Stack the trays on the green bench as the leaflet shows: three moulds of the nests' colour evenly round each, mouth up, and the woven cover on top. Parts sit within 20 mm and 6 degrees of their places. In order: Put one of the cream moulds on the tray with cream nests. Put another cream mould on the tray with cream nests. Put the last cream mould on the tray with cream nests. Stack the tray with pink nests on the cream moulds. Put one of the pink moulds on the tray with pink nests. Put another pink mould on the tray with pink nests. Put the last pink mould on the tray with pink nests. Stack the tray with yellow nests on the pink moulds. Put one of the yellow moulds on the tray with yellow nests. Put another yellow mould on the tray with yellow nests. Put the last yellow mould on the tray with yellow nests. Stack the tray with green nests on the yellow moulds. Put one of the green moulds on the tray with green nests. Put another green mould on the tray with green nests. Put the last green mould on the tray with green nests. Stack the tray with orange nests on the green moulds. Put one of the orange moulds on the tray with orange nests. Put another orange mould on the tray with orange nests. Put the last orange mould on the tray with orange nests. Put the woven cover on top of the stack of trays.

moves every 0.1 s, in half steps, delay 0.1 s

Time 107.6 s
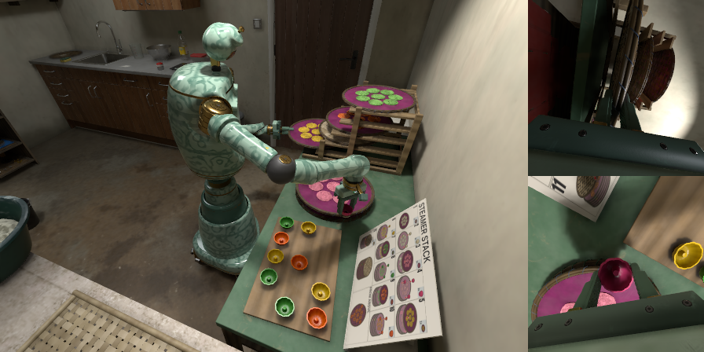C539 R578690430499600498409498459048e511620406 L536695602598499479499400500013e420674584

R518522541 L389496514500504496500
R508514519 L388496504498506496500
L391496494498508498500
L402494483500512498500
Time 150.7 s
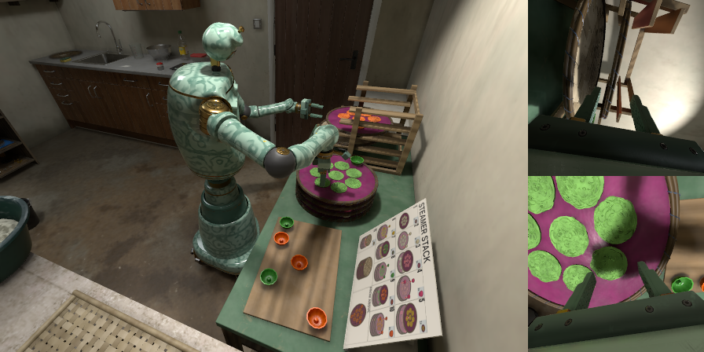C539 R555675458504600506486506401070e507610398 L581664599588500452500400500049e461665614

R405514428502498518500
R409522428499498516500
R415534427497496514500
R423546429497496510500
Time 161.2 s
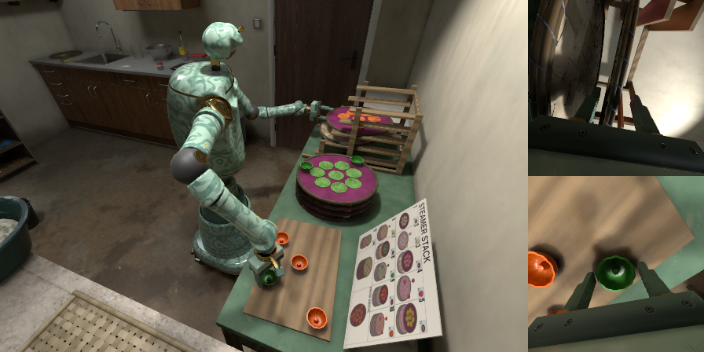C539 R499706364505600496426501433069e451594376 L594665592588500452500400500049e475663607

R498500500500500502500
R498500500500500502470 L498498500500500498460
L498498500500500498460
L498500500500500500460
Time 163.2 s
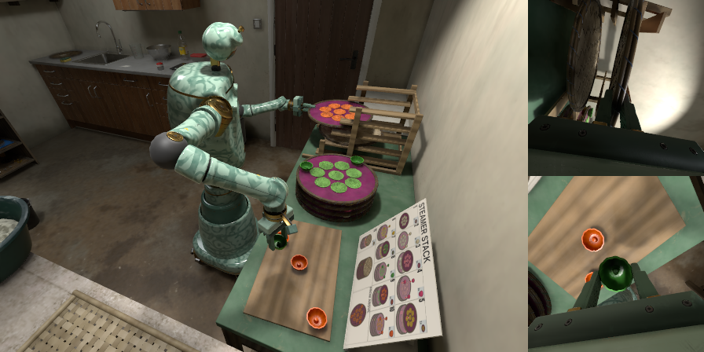C539 R510673379507600497428502430049e441584378 L567660606588498453498400501013e448665617

R580470563500496504500 L395498542
R582472565500496502500 L393498536498502498500
R580476565500496502500 L390500522498504496500
R580478563500496502500 L386502508498506496500
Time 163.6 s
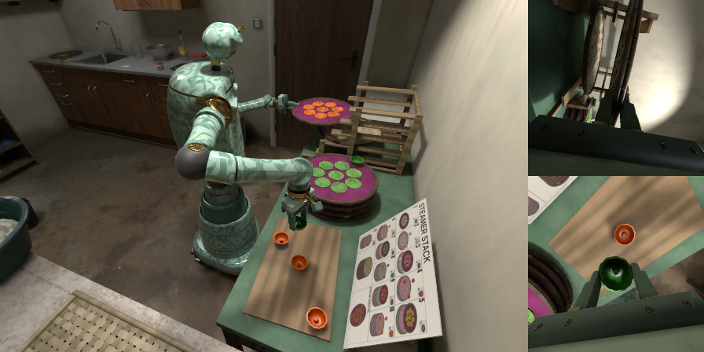C539 R527666392504600497430501428049e456592376 L544661615588499453499400501013e427662618

R582482563500498502500 L390506486498510496500
R584488565502498502500 L396508465498512496500
R584494565502498502500e598548535 L413508452498514496500
R584502565502496502500 L431506444498514498500
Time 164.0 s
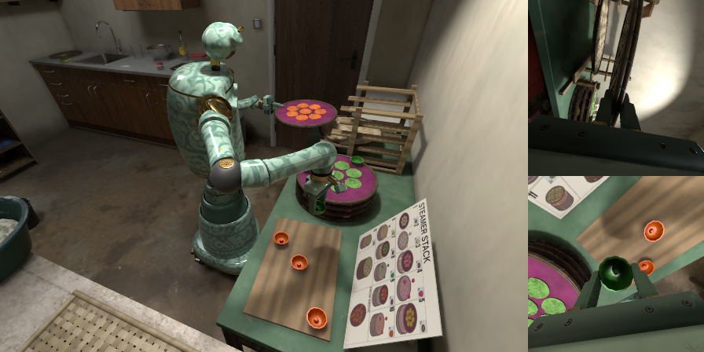C539 R545662406502600498432500427049e476606380 L521662612584498447498400501013e409659612

R584510565 L451504450498512498500
R580522565502498500500 L468504461498510496500
R578532565 L484502477
R576540563502500496500
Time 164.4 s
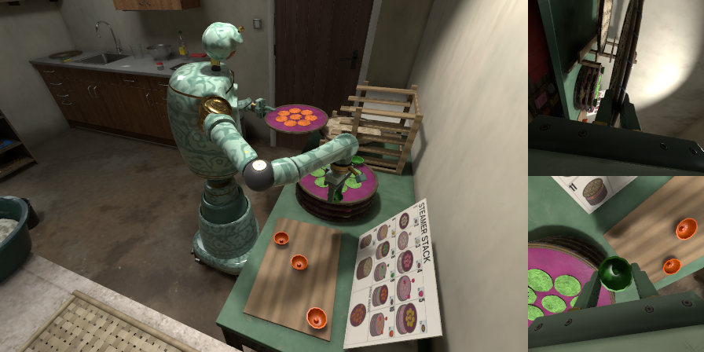C539 R563664421500600500433500425049e496614390 L509663602579498439499400501013e401656608

R570544562499500494500e562518561
R564540560497500494500
R549534550493500493500
R531528533493500493500e527502534
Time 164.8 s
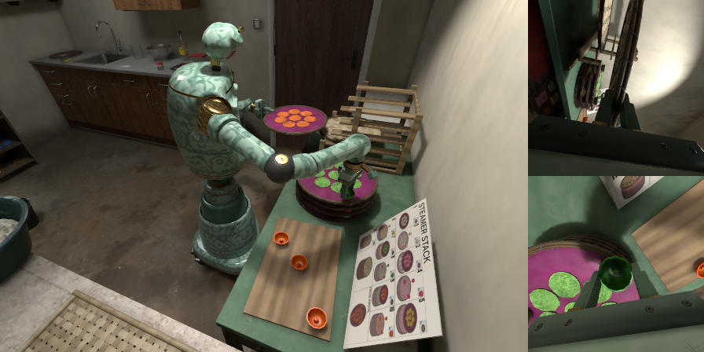C539 R578673435501600499433500425049e510618404 L509663601579498438499400501013e400656607

R515516515 L500496500495500494500
hold
hold
L498496498
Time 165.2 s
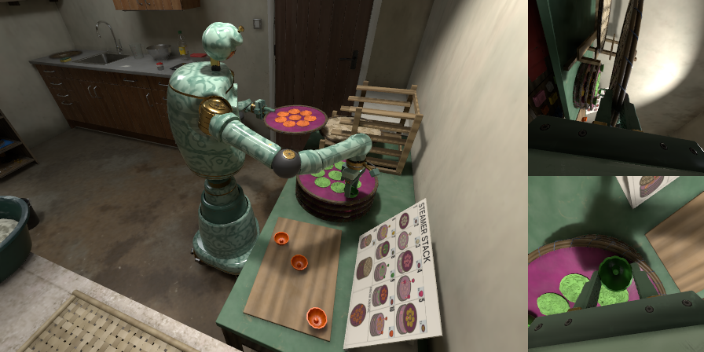C539 R582676440505600496433500425049e514618409 L509663602579497438498400502013e401657607

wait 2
R498500498
hold
L498494498
hold
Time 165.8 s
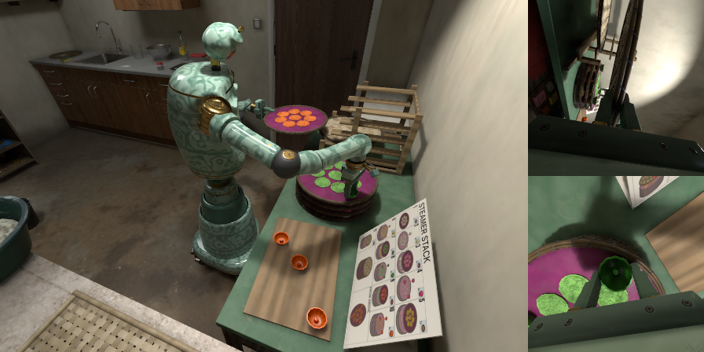C539 R582677439505600496433500425049e514618409 L509663601579497438498400502013e400657607

L500496500
hold
R498506500
R498516500
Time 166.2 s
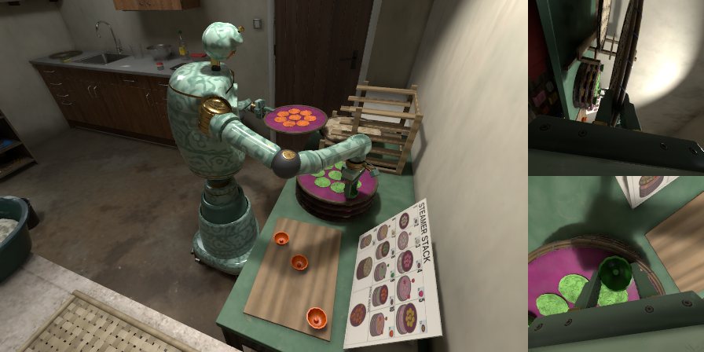C539 R582677439505600496433500425049e514618409 L509663601579497438498400502013e400657607

R498520500
R500514500
R500508500498500500521
hold
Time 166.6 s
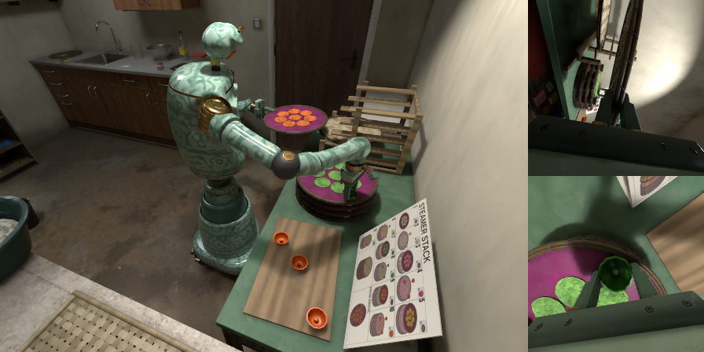C539 R582680439505600496433500426049e514620409 L509663601579497438498400502013e400657607

hold
hold
R498486500 L495498492498502496500
R498464500 L488498479498504496500
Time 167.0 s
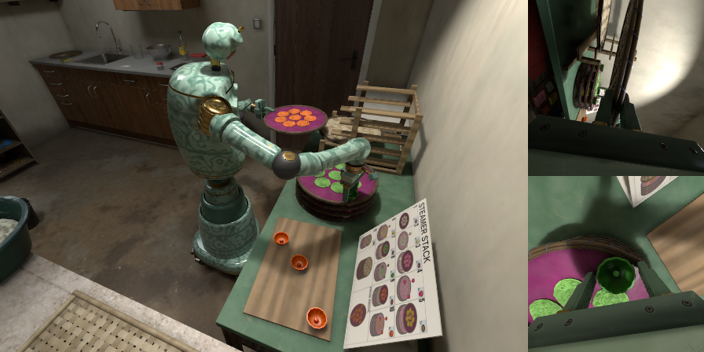C539 R582681439504600495433499426070e514620410 L509663601579497438498400502013e400657607

R497456486502502500500 L480500462498508496500
R493464465502506500500 L475502444498512496500
R490480439500510500500 L475502424498518496500
R486490417500514500500 L477502406498520498500
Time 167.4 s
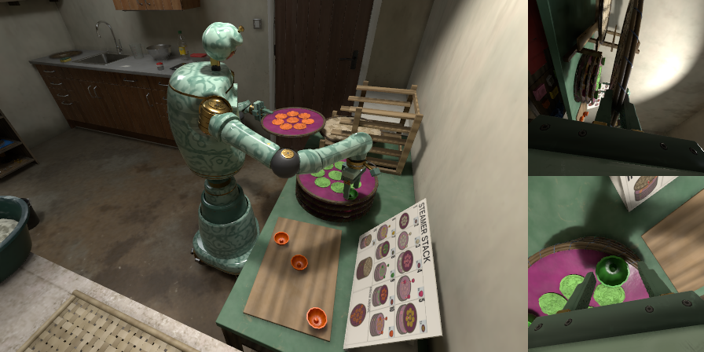C539 R582673436505600496432500427070e513616407 L505664594575497434498400502013e398656604

R483500401500518500500 L484500395498522498500
R478508396500518500500 L494496390498524496500
R475512398498518498500 L508494391498524496500
R473516398498518498500 L520492394496522496500e542534494
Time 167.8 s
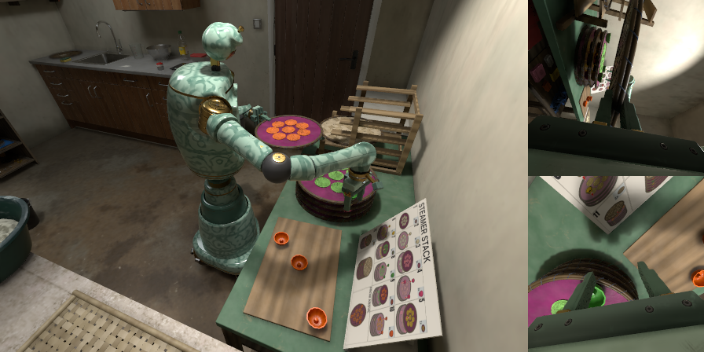C539 R578673416504600496424500435070e506614398 L502664572563498423498400501013e398657602

R471520398498516498500 L531492397496518496500e555542489
R469522400496516498500 L541494402496514496500e564546480
R467522401496516496500 L550496405496510496500e569548468
R465522401496514498500 L558502410496504498500e568546454
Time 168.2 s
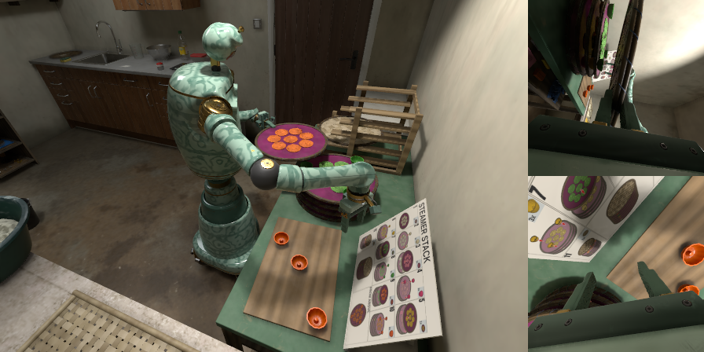C539 R572678394505600493416500446070e497614391 L509664550553498415498400502013e408665601

R461524401494512499500 L562508414496496498500e563542438
R459524403492512499500 L567512418496492496500e557536424
R457522406492512501500 L563512426496492496500e551528423
R455520406492510501500 L556512437496492498500e544520430
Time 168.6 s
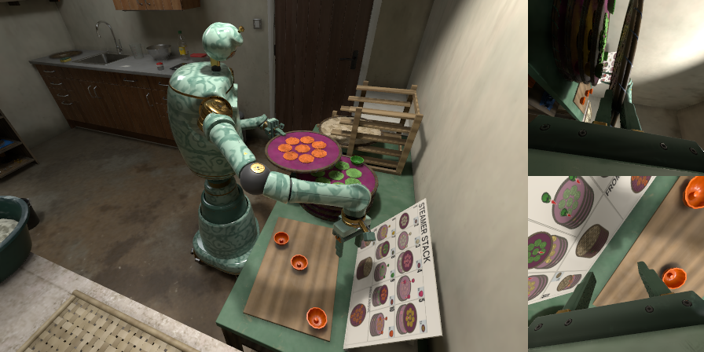C539 R565683373505599489411499454070e490615387 L522666531554498416498400502013e422674589

R451522406490510501500 L546510450496492498500e535512443
R447520408490510499500 L533506463e528508459
R444518413488510497500 L520502476e520504474
R438518415488510495500 Le509502487
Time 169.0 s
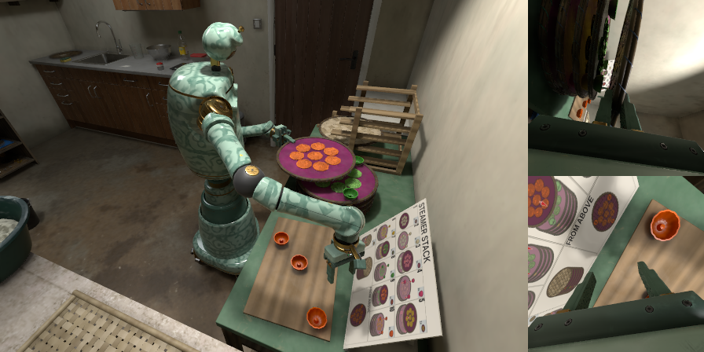C539 R555688353503598483408496462070e486615385 L533669520558497419498400502013e430677577

R434518420489510495500
R433518426489512493500
R440520441489510491500
R456524462493508493500
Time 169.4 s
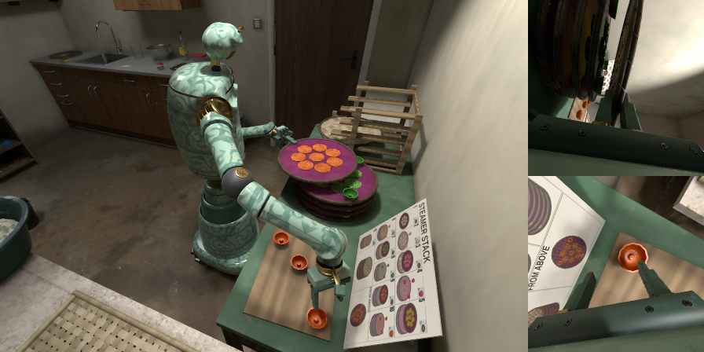C539 R541693335505597474405497470070e478614381 L534669518558497419498400502013e431677576

R474520478496504496500
R491510491498502498500 L500496500496500498500
hold
hold
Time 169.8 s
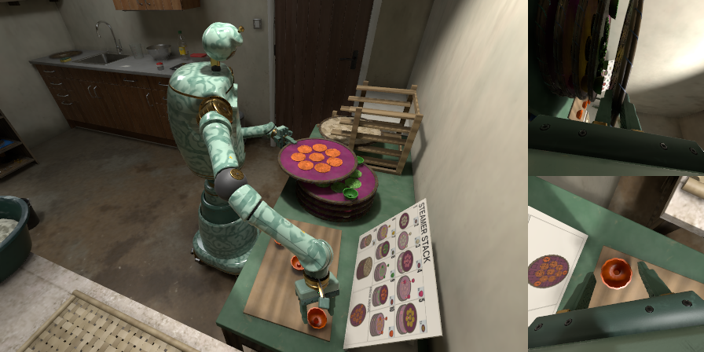C539 R535698329508595471404500473070e474614380 L534669518558498419498400502013e431677576

hold
hold
R500498502
R500498504
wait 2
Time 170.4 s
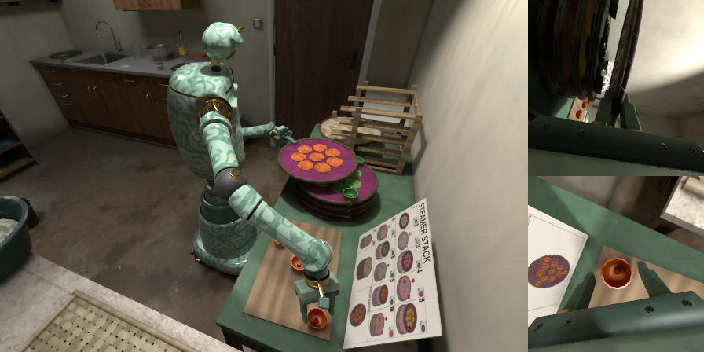C539 R535697330508595471404500473070e474613380 L534669518558497419498400502013e431677576

hold
R498506500 L515498489
R498512502 L532498475
R500518504 L548498459
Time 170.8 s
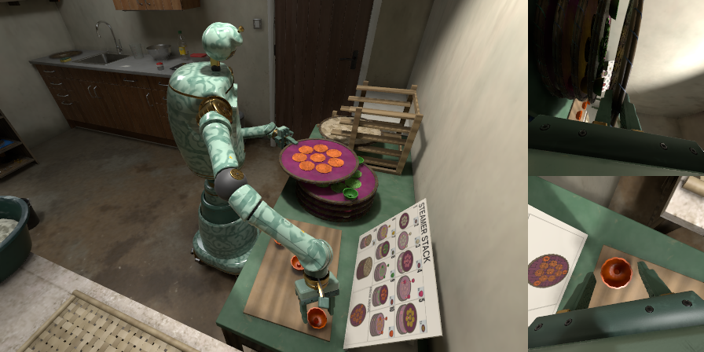C539 R535698330508595470404500474070e474614380 L536670517558498419498400502013e432677575

R501520506 L560500452498500498500
R500522504 L564500450
R500520502 L558502454e565496484
R500516502 L543512468498500498500e550496495
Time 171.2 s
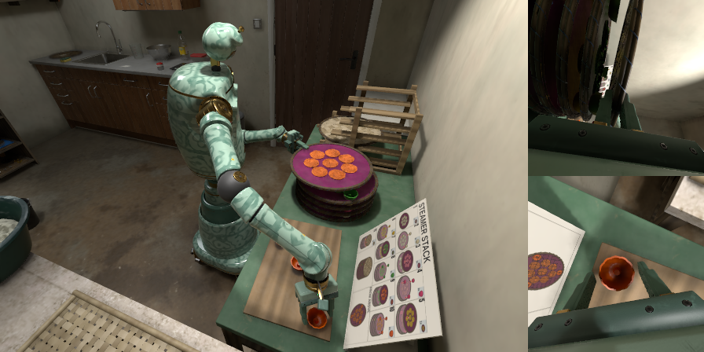C539 R535703330508595471404500474070e476616381 L549671506558498419499400502013e445677568

R498512502 L526520482498500500500e530496493
R498508502 L513516491e513498493
R500506500 L504508496e505500493
R500504500 Le500500496
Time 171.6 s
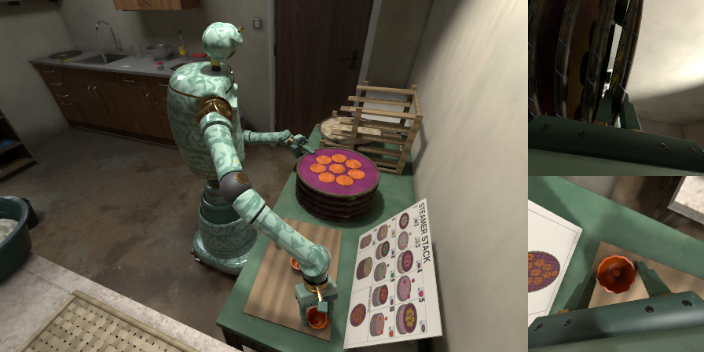C539 R535706331508595471404500474070e477618382 L554675502559499419500400501013e453677567

hold
hold
R498498500500500500470 L498498500502500500513
hold
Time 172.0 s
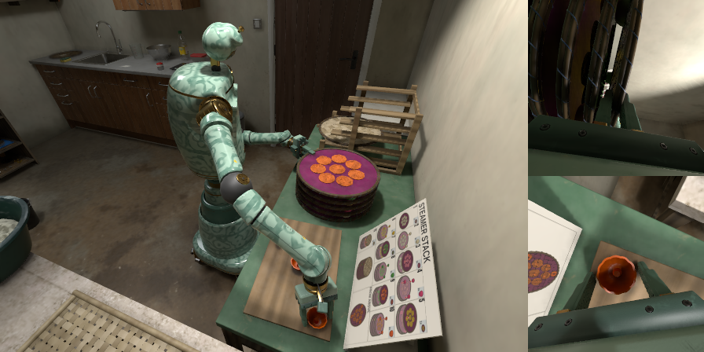C539 R535706331508595471404500474067e477619382 L554675502559499419500400501013e453677567

hold
hold
R500496502500500500490 L498500502
R507478505500498500490 L491500513
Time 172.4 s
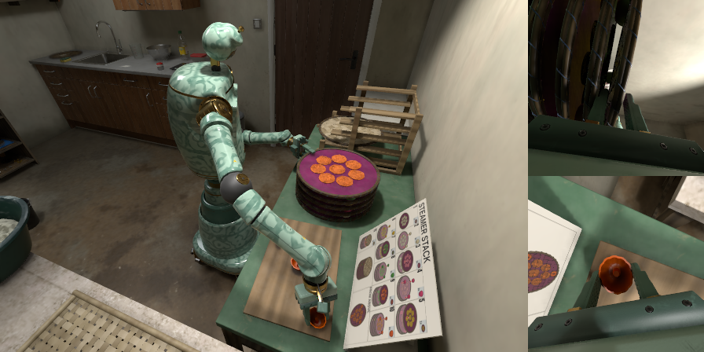C539 R535706331508595471404500474049e477619382 L554675502559500419500400501026e453677567

R515458513502498500490 L480498528
R535444533504494502490 L472498541
R555438551504490504500 L466500547
R566444566505488506500 L465500553e459502532
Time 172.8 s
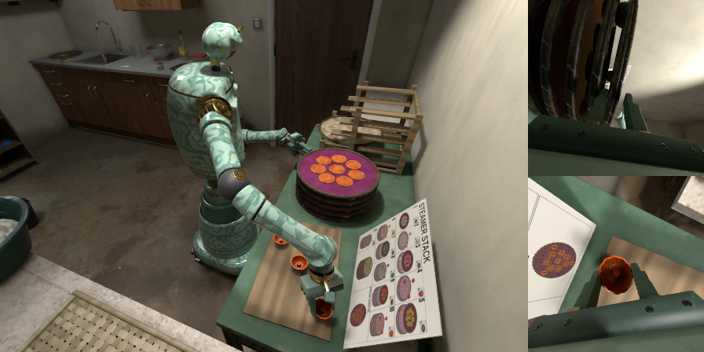C539 R541697336508596473405500470048e476615381 L549675509559500419500400500026e449677571

R571452574505488506500 L466500563500498500500
R570458580504486504500 L479504580502492500500
R566460584506484503500 L497508599504488498500
R560464589504482504500 L510510606502484498500e479496536
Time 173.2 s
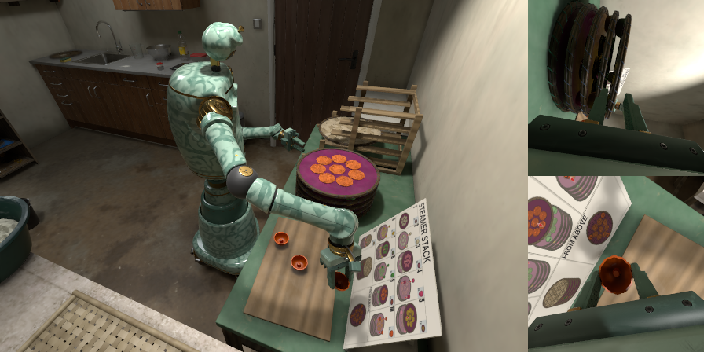C539 R555686352508597476408497460048e482614383 L544676524562501421500400499026e440677579

R557466593504480504500 L518510607500480500524e484496526
R551468598504480504500 L522512606498480502500e488496523
R547468600504480504500 L524512606498478502500
R544470602504480504500 L526512608498478500500
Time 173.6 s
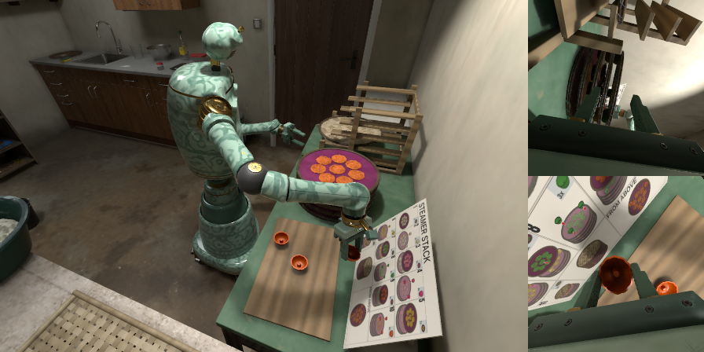C539 R567679372508598480415497447048e489613386 L548678547572501431501400499050e436676587

R540472603504480502500 L526512608500478498500
R538472605504480502500 L528510606500476498500
R536474605504478502500 L530510606502476498500
R534476607504478500500 L534510605502476496500
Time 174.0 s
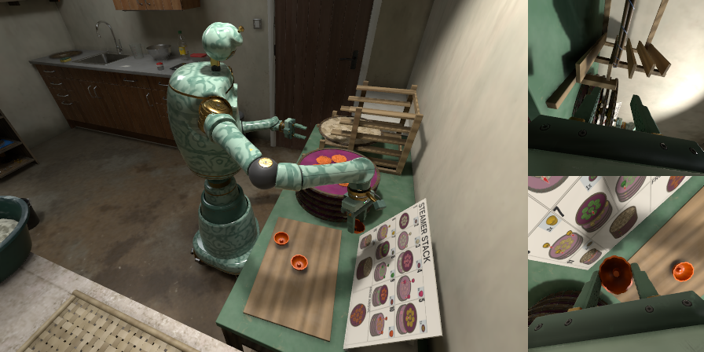C539 R576672395509598484424497435048e497613391 L553681570583500444500400499050e437676591

R534476607504480500500 L536506605502474496500
R536478607504482500500 L543498594500474500500
R536478607506482497500 L550492582498476502500
R536480607506482497500 L551492550496482502500
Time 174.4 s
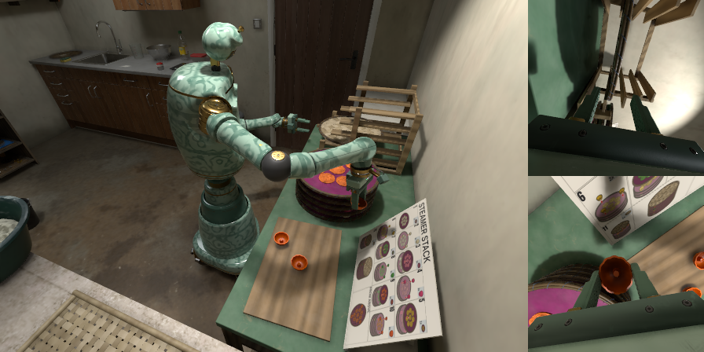C539 R583667418512599488435499424048e506612398 L562682592591500459499400498050e442675594

R536482607506482497500 L544492520
R538484609504482496500e547484556 L526496504498496502500
R536486609504482496500 Le509502491
R536484607503482494500
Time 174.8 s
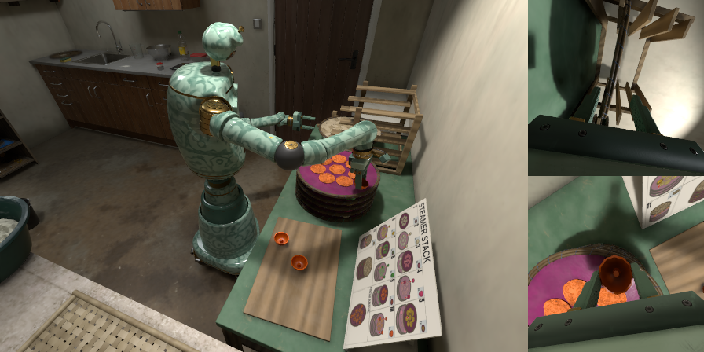C539 R591664441515599493446502416048e516610410 L570681596594500465500400500050e450675595

R534488607503482494500
R534490609499482492500
R532494610497480492500
R528498610497480492500e530488584
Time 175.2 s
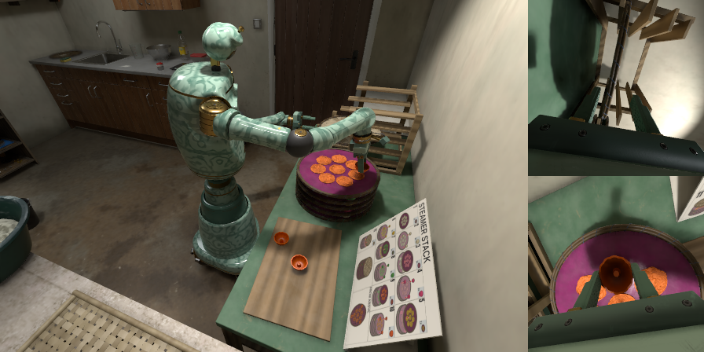C539 R598662465520598496457505410048e525609425 L570681596594500465500400500050e450675594

R526502610495480490500
R524508608493480489500
R521518600491480491500
R515528573491484493500
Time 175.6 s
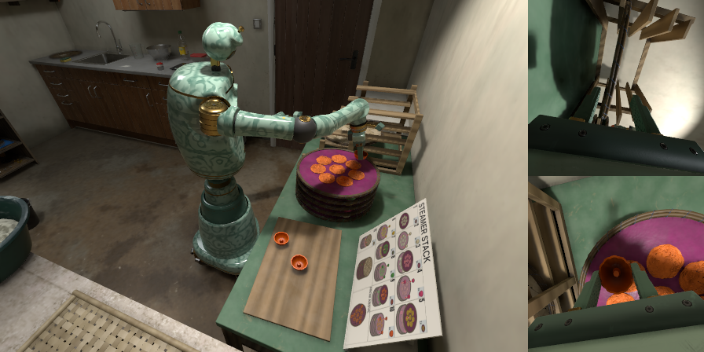C539 R604663488526596495472503404048e530607444 L570681596594500465500400500050e450675594

R508532545493490495500
R504522520
R501508506500498498500
hold
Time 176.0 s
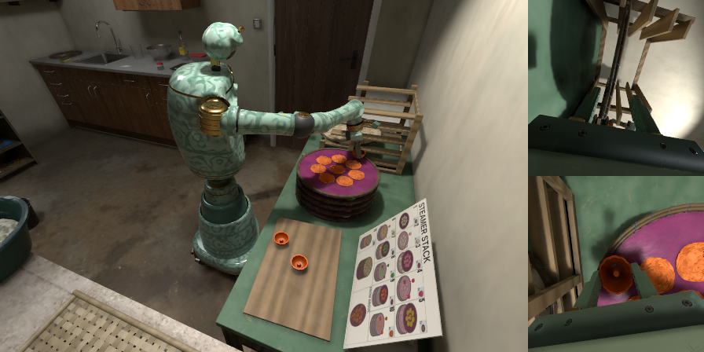C539 R605668497529595493478500402048e531610458 L570681596594500465500400500050e450675594

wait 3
R500498498 L500500500
R500498496
hold
hold
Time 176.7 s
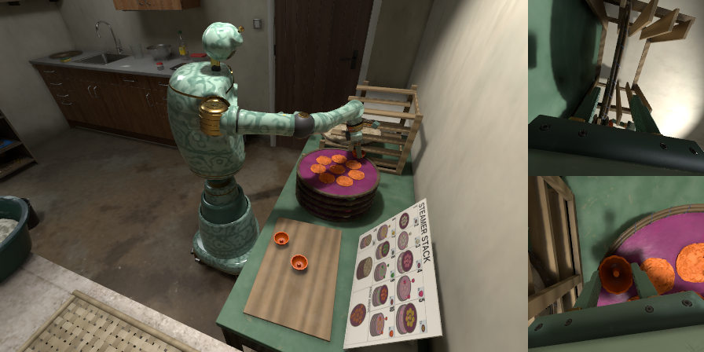C539 R605668497530595493478500402048e531610457 L570681596594500465500400500050e450675594

hold
R498510500
R498520498
R498518498
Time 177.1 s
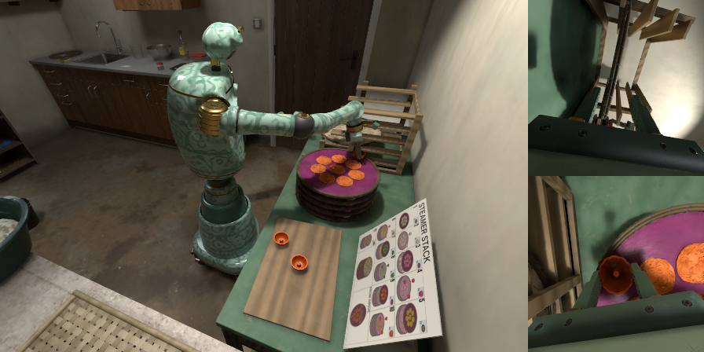C539 R605670497530595493478500402048e530610457 L570681596594500465500400500050e450675594

R498512498500500500521
hold
hold
hold
